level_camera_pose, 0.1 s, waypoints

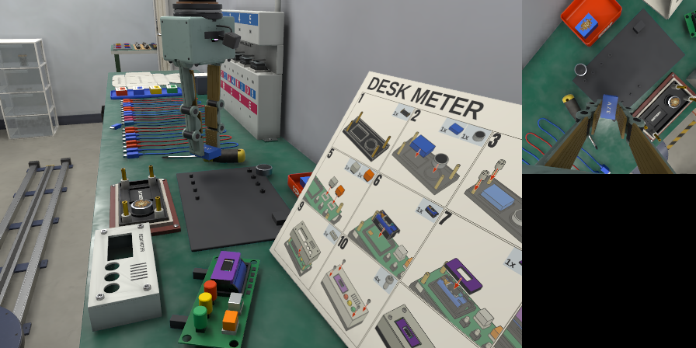R -114 257 769, 1 100 0, -60 0 -80, 35. Base. Camera 346, 1 40 92, 100 -1 0
R472564442501600500440500420035 B500500500

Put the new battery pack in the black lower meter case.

R451561422500600500413500451031
